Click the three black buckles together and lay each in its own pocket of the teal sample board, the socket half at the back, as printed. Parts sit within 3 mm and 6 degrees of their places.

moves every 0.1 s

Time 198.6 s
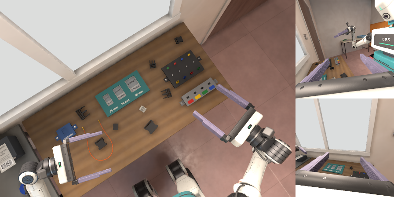C581 R552687280427523564568520571128e629742235 L463705234595516527527499404128e414733152

hold
B505500495
B518500482
B534499467
R500502503 L500502503 B546498457
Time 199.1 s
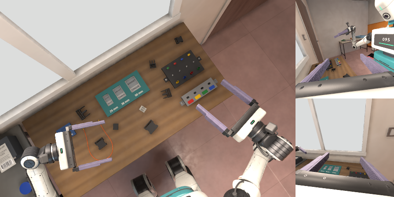C581 R557687287431523569573520566128e630742237 L465705247597516521521499402128e411733165

B549498455
B543499460
B529499472
B512499487
R500498498 L500498498
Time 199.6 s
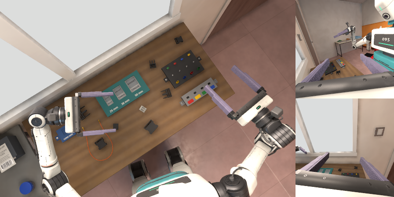C581 R565688300439523576579520558128e633742242 L470706270598516509510499400128e407733198

hold
R499500500 L499500500
hold
hold
hold
R497508501500497499460 L496506497501503503460
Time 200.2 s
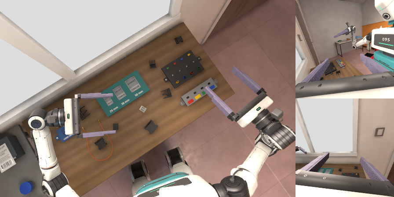C581 R565687299439523576579520558128e633742242 L469705269598516510510499401128e407733197

R493517501500493497460 L493513494503506506460
R489527502501488495460 L489520491504508509460
R485534502501484494460 L485525488505511512460
R484537502501483493462 L484528487506512514468
R484537502501483493500 L484528486506512514500
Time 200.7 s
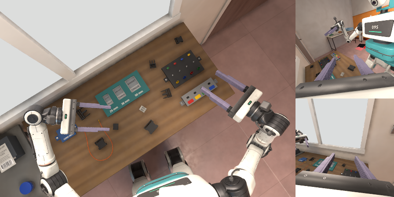C581 R558702300425528560565512575071e627753237 L463717264594533496493508401066e407729200

R484538502500483493500 L484528486506512514500e496487501
R484538503500484493500 L484529487506512514500e492481499
R484538503501484493500 L484528487506513514500e492481496
R484538502501483493500 L483528486506512514500e491481495
R484538502501483493500 L483528487506512514500e491481493
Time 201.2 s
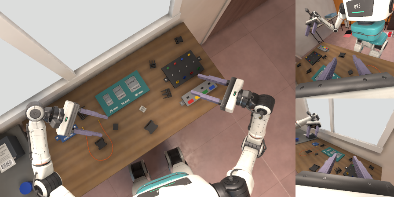C581 R549723302414538534539505592066e623757236 L454732256580557481468514406066e403720199

R484537502501483492500 L483528487506512514500e492483493
R485537502501484492500 L484528487505512514500e493484492
R485537502501484493500 L484528486505512513500e493485492
R484538502501483493500 L484528486506512513500e492485489
R484538503501483493500 L484528487506512514500e493486490
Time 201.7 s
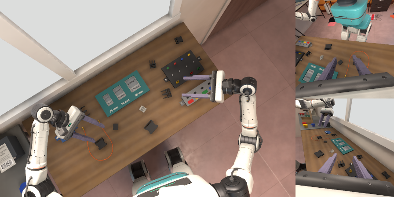C581 R541742302413548509511500599066e619756242 L446746249560575472446512417066e399712194

R484537503501484493500 L483527487506512514500e494489490
R484537502501484493500 L484528487506512513500e495495491
R485536501501484493500 L488529489506512513500e496499492
R488534500501485493500 L492529492506511513500
R492526500501488494500 L496524495505509510500
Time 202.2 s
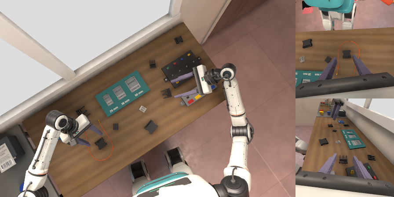C581 R532764303422560481476500597066e609754252 L438763242529592472425504434066e396709190

R495516499501491496500 L500518497503506507500
R498509499 L501509499501503504500
R500503500
L500500500
R500499500500500499500
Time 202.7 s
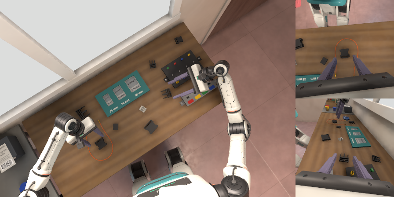C581 R531769303426562475468500595066e606753254 L438768241521594473421500439066e396710190

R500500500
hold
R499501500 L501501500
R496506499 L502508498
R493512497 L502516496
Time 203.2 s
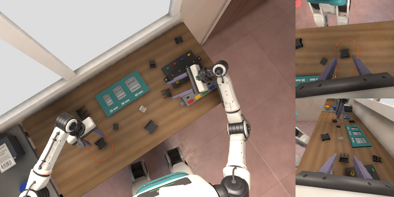C581 R530771303427563475468500595066e606753254 L438771241521594473421500439066e396711190

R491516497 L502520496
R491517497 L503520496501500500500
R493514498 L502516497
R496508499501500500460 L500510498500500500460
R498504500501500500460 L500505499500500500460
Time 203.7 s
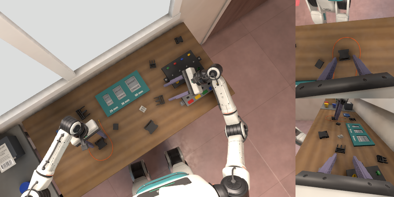C581 R526777302427563475468500595066e604756252 L439779239521594473421500439066e396715188

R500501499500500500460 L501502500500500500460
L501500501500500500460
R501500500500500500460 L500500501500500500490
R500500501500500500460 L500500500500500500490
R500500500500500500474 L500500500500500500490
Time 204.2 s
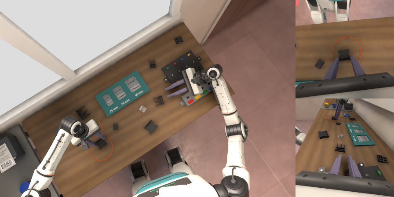C581 R526777302427563475468500595022e604756252 L439779239521594473421500439045e396715188

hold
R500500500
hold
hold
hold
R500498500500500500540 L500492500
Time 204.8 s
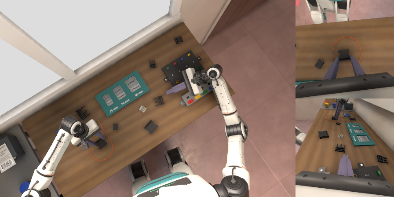C581 R526777301427563475468500595000e604756252 L439779239521594473421500439045e396715188

R500496500500500500540 L500484500
R500493500500500500540e497500500 L501476503501500499500
R500490500500500500540 L503473508501499498500
R500487500500500500540 L507478521503495494500
R500484499500500500540 L512487534505493491500
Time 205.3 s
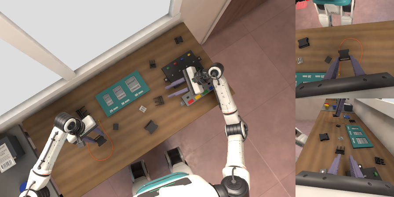C581 R526773301427563475468500595034e604755253 L441768244526594476423505436045e397711190

R498484496500500500532 L515493542507492489500
R497484494 L516494545508491488500
R495485491 L516494545509490488500
R494487488500501500500 L516495545509490488500e508505513
R493492487 L517494546508491488500e509503512
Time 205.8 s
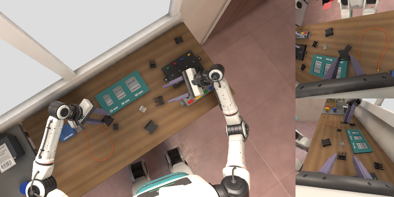C581 R524764297427564476469499595066e605754253 L450764270551586497440533427045e401714198

R494497489 L516494545508491488500
R494503492499500501500 L516494545509491488500
R495507495 L516495545508490488500
R496510497 L516495546508490488500
R497510498 L515495544508491488500
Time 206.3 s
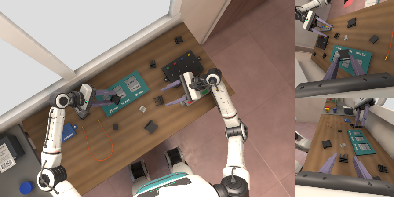C581 R521767293426563476469500595066e605757251 L459761295568571519463555425045e409719207

R498507499 L512495535507493490500
R499504500 L509497524505494494500
L505498512503497497500
L501499503501499499500
hold
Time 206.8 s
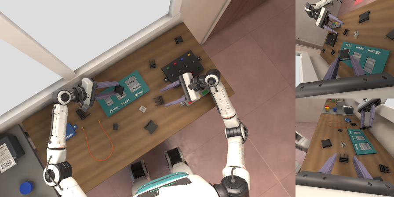C581 R521769293426563476469500595066e605757250 L462759304572564528473562426045e413722210

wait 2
L500500500
R498503499
R495509498
R492515497 L500500500
R491518496500500499500
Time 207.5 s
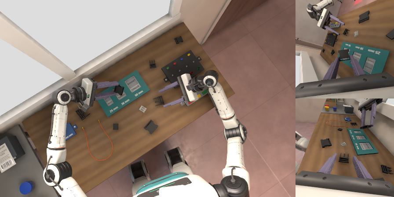C581 R519772292426563476469500595066e604759249 L462759304572564527473562426045e413722210

R492516497e493507495
R494510500
R497506500500500500460
R500503499500500500460
R500501499500500500460
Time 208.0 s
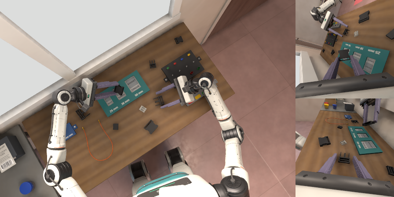C581 R516777292427563475469500595066e602761248 L462759304572564527473562426045e413722210

hold
R500499500500500500460
R500499500500500500460
R500500500500500500490
R500500500500500500490
R500500500500500500490
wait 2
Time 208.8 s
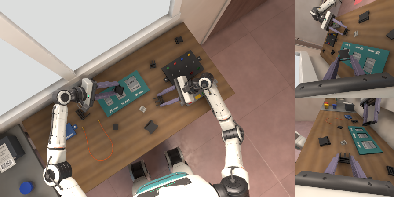C581 R516777291427563476469500595045e602761248 L462759304572564527473562426045e413722210

R501491500503503499500 L501500499
R500482500506506498500 L503499499
R496475499509509496500 L505498497
R490473498510512496500 L507498496
R483477496512513495500 L508498495
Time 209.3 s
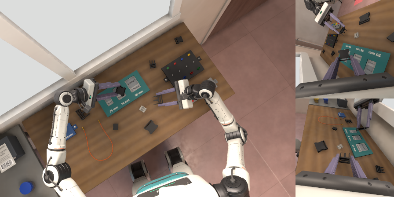C581 R513766291429570497484487598045e605760247 L465759302572564527473562426045e412722209

R478481495512513495500e489502503 L510498494
R476483495512514495500 L510498494
R476484495513514495500 L509498494
R476484495513513495500 L508498496
R476484496512513495500 L507498496
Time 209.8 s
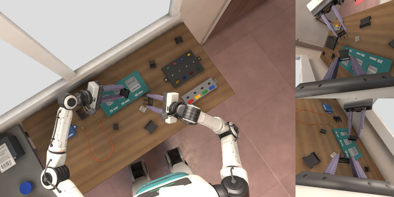C581 R500757288440573532506464593045e596759251 L470757300572564527473562426045e410723207

R476484496512514495500e467488519 L506498497
R476484496513514495500e468478524 L504499498
R478488499513514495500e470473525 L504499498
R481494502512513496500e472473521 L503499498
R486499504509510496500e478477515 Le498497499
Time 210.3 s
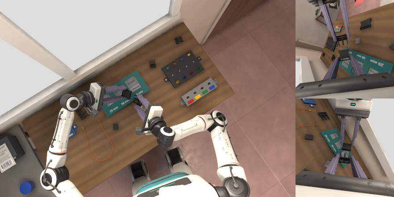C581 R488751287458566562525442578045e578748263 L472757298572564527473562426045e410723207

R491501504506507497500e485482510 L501499500
R496501503503503499500e493489505
hold
R501500500500500500500
hold
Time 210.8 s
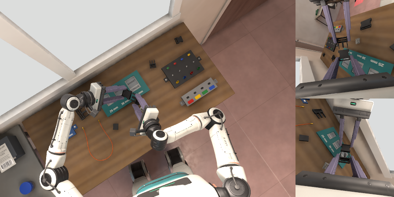C581 R487751289463564567527439574045e574743266 L472757298572564527473562426045e409722207

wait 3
R499501500
R498501501e501494503
R497501502e501490505
R496501503e500490505
R496501503e500492504
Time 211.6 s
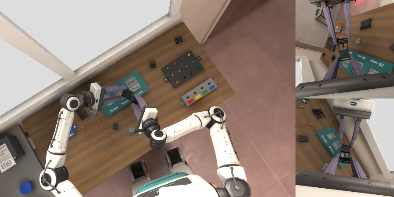C581 R486752289463564567527439574045e574740267 L472757298572564527473562426045e409722207

R496501503e500492504
R496501503e499493503
R495501503e498492503
R496501502e499495502
Re499498501
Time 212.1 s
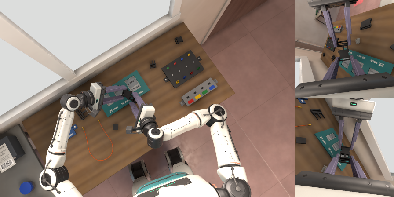C581 R483752291463564567527439574045e574737269 L472757298572564527473562426045e409722207

hold
L500500500
hold
R498500501 L501500499
R497501502e500492503 L503499498
R495501502e499489504 L505499497
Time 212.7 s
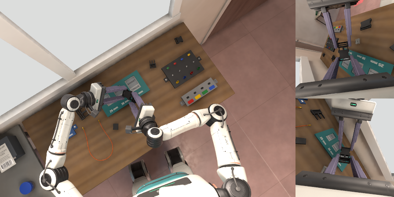C581 R483753291463564567527439574045e574735270 L472757298572564527473562426045e409722206

R495501503e498491503 L506498496500501499500
R493501503500499501500e499493503 L507498495499502498500
R492500503501498502500e501493503 L509496494499503497500
R489499504501498503500e502493503 L515494491498504496500
R487499505501497504500e502493502 L519493489498505495500
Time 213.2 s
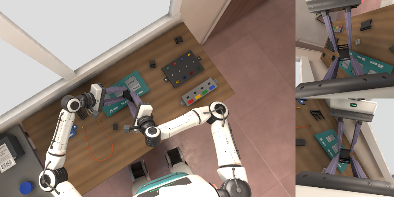C581 R481753292463565567527439574045e574730272 L473756297572564528474562426045e408722205

R487500506502497504500e502494502 L522493488498506494500
R487501507e502496502 L523493488498507494500
Re500499500 L524493488
R489501507 L524493489
R493501506501499503500e504499501 L520496492498506496500
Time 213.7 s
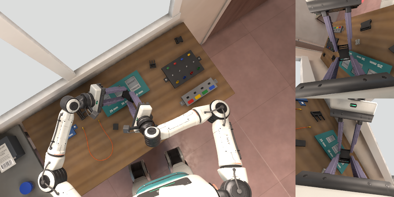C581 R480752291462564567526438574045e574727273 L472756297572564528474562426045e408722205

R498502504501500502500e503494502 L514499496499504497500
R502502502500500500500e503492502 L508501499500502499500
R504501501500501499500e503493502 L502502502500500501500
R504501500e501495501 L499502502
hold
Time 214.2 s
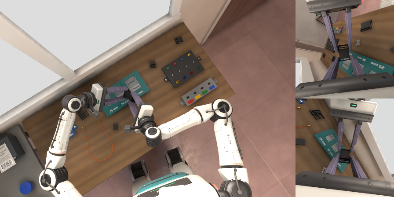C581 R482753292463564567527438574045e575724274 L474756297572564527473562426045e409722206

hold
hold
L497500501501499501521
hold
hold
hold
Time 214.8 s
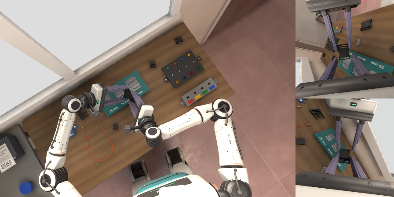C581 R482753292464565567527438574045e575723274 L473757297572564528473562426066e409722206

hold
hold
R499501500499501501500 L495499501498499500500
R497503501498502503500 L487496502497496498500
R493505503496504506500 L477493501495493496500
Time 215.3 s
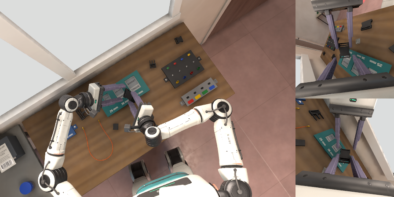C581 R481754292463565566530441575045e575724273 L470755298572564529477560423066e408722205

R490507504495507509500 L467492499492489494500
R489510505494509510500 L462494494490487493500
R488511505493509510500 L463500487490487493500
R488510505493509511500 L464504483490487493500
R488510505493509511500e496510496 L465506481489486493500e483500471
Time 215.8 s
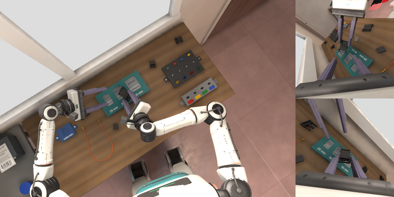C581 R475759295462566564553459574045e572731271 L450755292572560535505546411066e401722195

R489510506493509511500e496503499 L465506480489486492500e485499471
R488510505493509511500e496502499 L465506480490487492500e487499472
R488510505494509511500 L465507481490487493500
R488510505494509511500 L465506481490487493500
R489510505493508511500e496509496 L465506480490487493500
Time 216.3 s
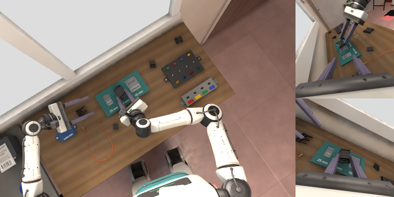C581 R468765298459566563572481567045e569735269 L430758281570558542534525409066e394721180

R489511505493508511500e497502499 L464506480490486493500
R492512504493509511500e498503498 L465506481489486493500
R495514502493509510500e501506497 L465506481489487493500
R498514501494507509500e503505498 L469506483491489494500
R500511501496505506500e504502500 L477505487493491495500
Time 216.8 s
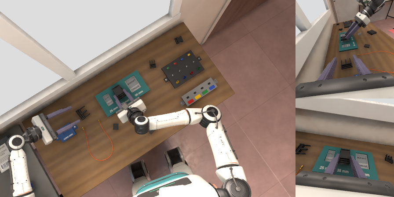C581 R465772299456566561582503556045e568737268 L412761271566557548557503418066e391720168

R501506500498503504500e503499501 L486502492496494497500
R500502500e501499501 L494501497
R500500500500500500500
hold
hold
hold
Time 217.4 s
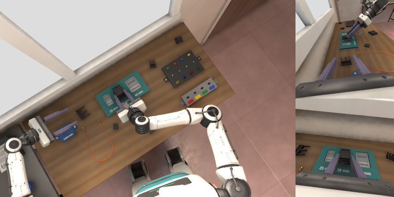C581 R465773299456566561583505555045e569737268 L410761270566557549560500420066e391719166

R500502499 L500500500
R500504499
R500505499
R500504500
R500503502
